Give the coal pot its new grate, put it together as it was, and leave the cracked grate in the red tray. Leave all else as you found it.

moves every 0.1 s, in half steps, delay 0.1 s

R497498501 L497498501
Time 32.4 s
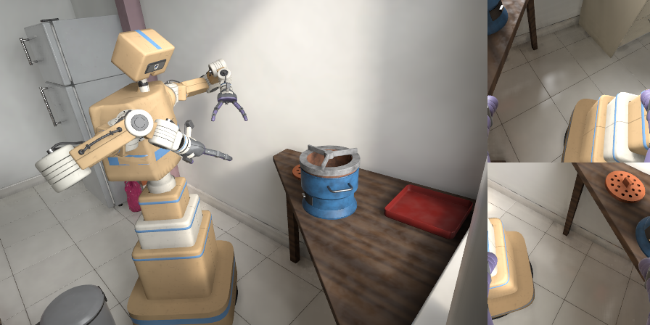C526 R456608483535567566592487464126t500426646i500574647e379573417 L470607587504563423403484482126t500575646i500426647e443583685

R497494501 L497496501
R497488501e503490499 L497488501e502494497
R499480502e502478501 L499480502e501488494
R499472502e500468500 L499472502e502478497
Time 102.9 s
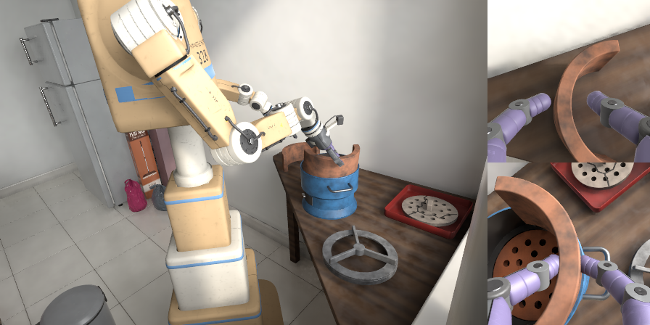C526 R560616474555581520506520402011t500487645i500514646e484568410 L540638595560579509536484408032t500525646i500476647e443563585

R485526502496504491500 L498520499500502500500
R487530502497504494500 L498538499
R492530502 L501548498500502500500
R496524500501500498500 L499546497500502500500
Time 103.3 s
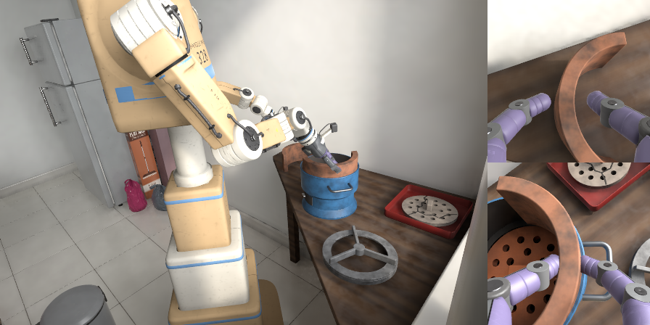C526 R559623475560578516505516401011t500487645i500514646e484567410 L540645595560579508535483408032t500525646i500476647e445564583

R496518500 L498536499
R495510497503500499500 L497524498
hold
hold
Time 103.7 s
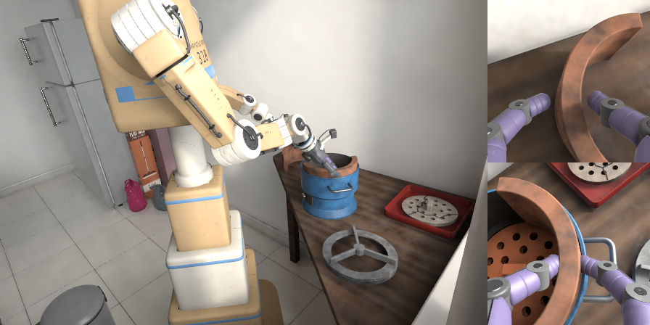C526 R559627475561578516505517402011t500487645i500514646e483568411 L540652595561579508534483407032t500525646i500476647e450566580

R497498498
hold
R497494498
R498494496
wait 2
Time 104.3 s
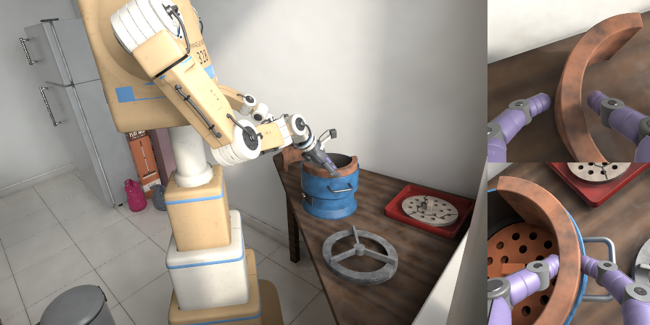C526 R558627475560578516505517402011t500487645i500514646e483568411 L540652595560579508534483407032t500525646i500476647e450566580

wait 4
R497494498
R497496498500500500500t500524487i500466481 Lt500496500i500505500
Rt500510496i500486495 Lt500495500
Rt500499500i500501500 Li500505500
Rt500497500i500503500 Lt500495500i500505500
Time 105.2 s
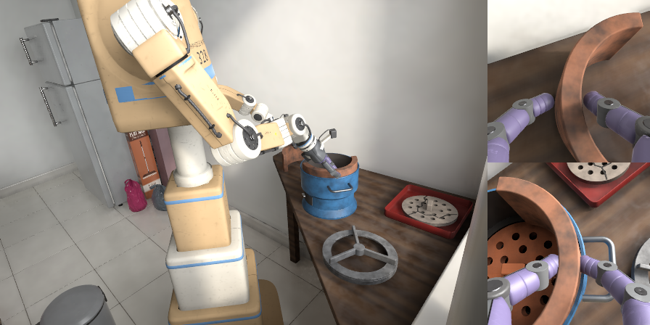C526 R558627475560578516505516401013t500485645i500515647e483568412 L540652595560579508534483407025t500521646i500479647e450566580

Rt500496500i500504500 Lt500495500i500505500
R499498497t500486500i500514500 Lt500495500i500505500
Rt500486500 Lt500501500i500505500
Rt500492500i500509500 Lt500499500i500501500
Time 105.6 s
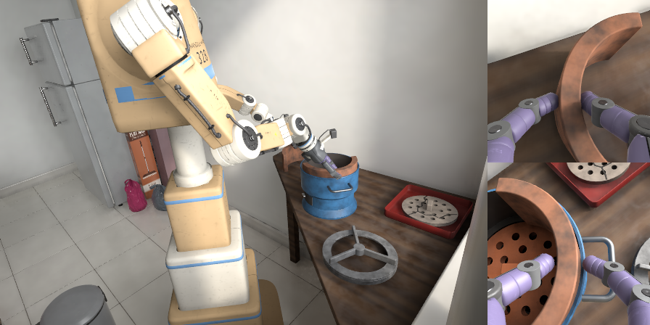C526 R558627475560578516505517402032t500475646i500524647e483568411 L540652595560579508534483407016t500517646i500484647e450566580

Lt500488495i500516493
Lt500476489i500531483
Lt500469482i500542471
Li500541472
hold
Lt500470483
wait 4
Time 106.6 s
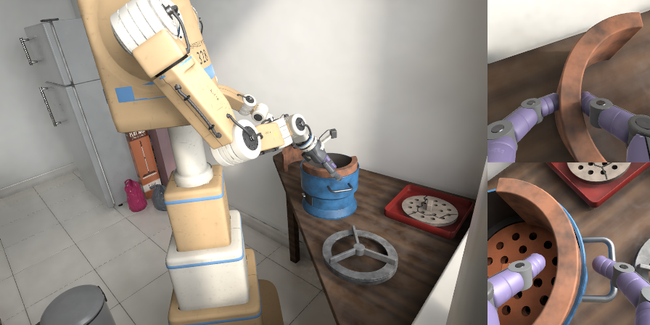C526 R558627475560578516505517402042t500470646i500530647e483568411 L540652595560579508534484407011t500515645i500487646e450566580

R498498496
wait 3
R498466496 L496480500495500497500
R497438489500498500500 L497462498491500495500
R500446453497494498500 L502438485493502496500
R500476414495492497500e486508429 L506426466497504498500
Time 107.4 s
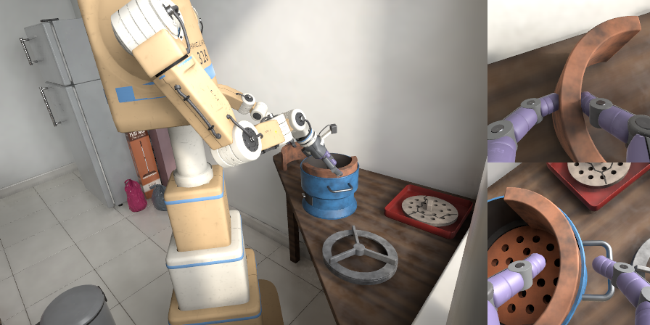C526 R558619473560578517506517402042t500470646i500530647e483568406 L540648595561579505534480408011t500515645i500487646e446565582

R502510390492490498500e475508420 L512420440498506499500
R503532388492486498500e470506424 L516416419498508499500
R502544394490486497500e473500433 L516424410498510499500
R501550396491486495500e478494436 L518430406498512499500
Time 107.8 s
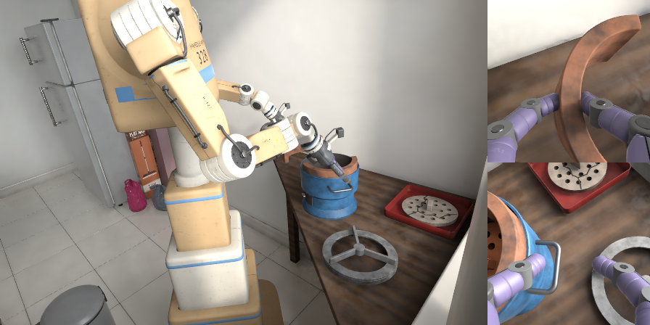C526 R559621454560578517513511402042t500470646i500530647e479570393 L542635584561579503531480407011t500515645i500487646e443565583

R501558401491484495500e484490441 L518434404497512498500
R500564405491484495500e489490452 L519434405497512498500e520522463
R500572414493486496500e496492467 L519434402497512498500e524532440
R499578427495490497500e503494488 L519436402498512499500e530532430
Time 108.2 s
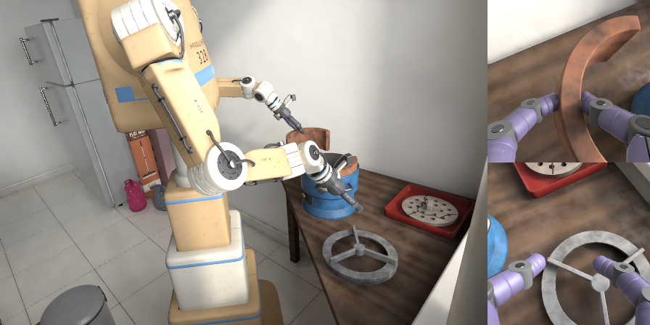C526 R560634434561577519525504403042t500470646i500530647e475568381 L546622565562579498523479405011t500515645i500487646e445567578

R499572451495492497500 L520436403498514499500e535528421
R497560473497494498500 L520436403498514499500e540524412
R497534489 L520438400497512498500e543518412
R498510496 L521442398497510498500e546510427
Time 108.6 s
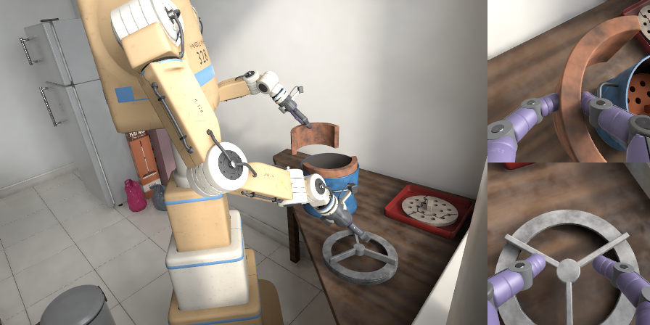C526 R560649423561576520531501405042t500470646i500530647e475567381 L550610545561579492514479403011t500515645i500487646e451573563

L517452405498508499500
L514462413498508499500
L512484437
L508502456496504500500
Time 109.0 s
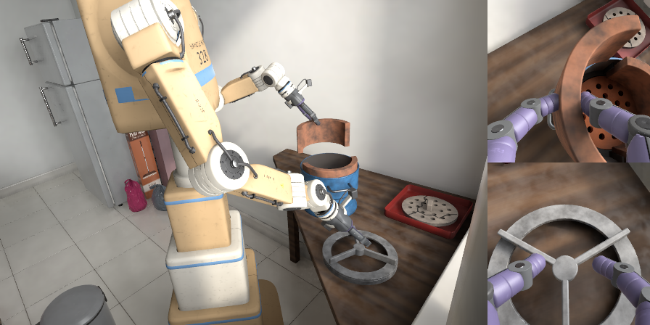C526 R560651423561576520531500405042t500470646i500530647e476568381 L554601526561578488508479403011t500515645i500487646e459574553

L502506478
L498500492498502499500
hold
L496494500498500499500
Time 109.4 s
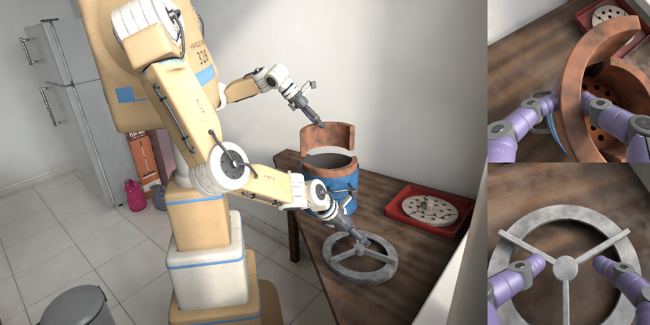C526 R560651423561576520531500405042t500470646i500530647e476568381 L556602519561578486507478403011t500515645i500487646e462573554

hold
hold
R499496502 L497496501
hold
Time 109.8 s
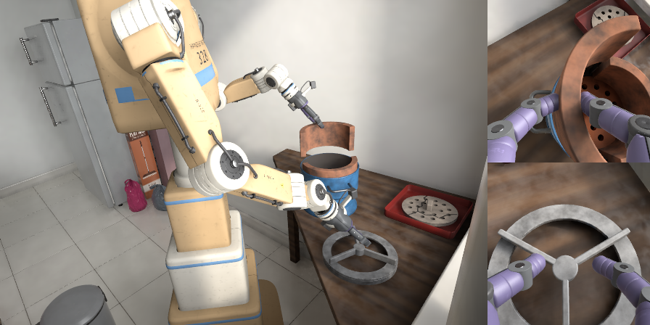C526 R560651423561577520531500405042t500470646i500530647e476568381 L556601519561578486507478403011t500515645i500487646e462573555

R499498502
L497494501
hold
hold
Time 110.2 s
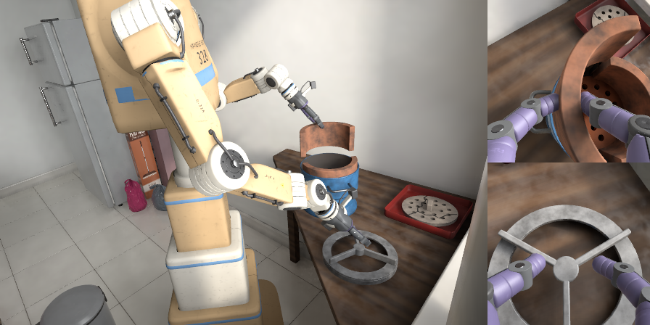C526 R560651423561577520531500405042t500470646i500530647e476568382 L556602520561578486507478403011t500515645i500487646e462573555

L498510499
L499524502
L498528503497500501500
L497522501496500502500
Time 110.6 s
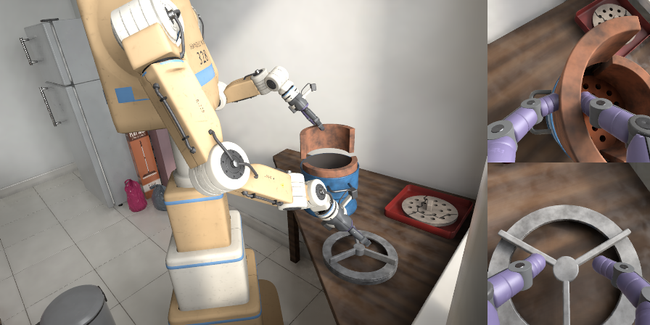C526 R560651423561576520531500405042t500470646i500530647e476568382 L556605520561578486507478403011t500515645i500487646e462573557

L497514498492500505500
L499508495490500506500e498506460
L498508496492500505500e497506466
L498510496e499502483
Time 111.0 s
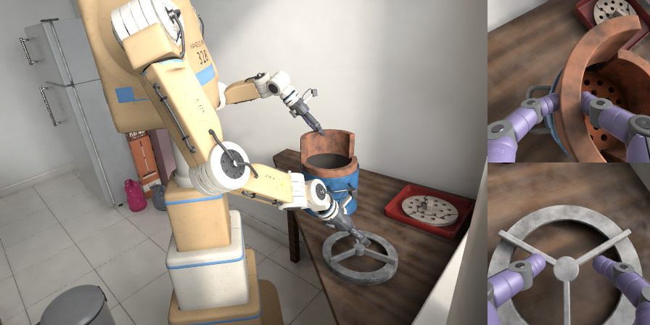C526 R560651423561577520531500405042t500470646i500530647e476568382 L556609519558580483507474404011t500515645i500487646e461573554

L496508500e499500497
L496504500498498499500e501500503
L498500508498494499500e502500504
L500500512498494499500e502500504
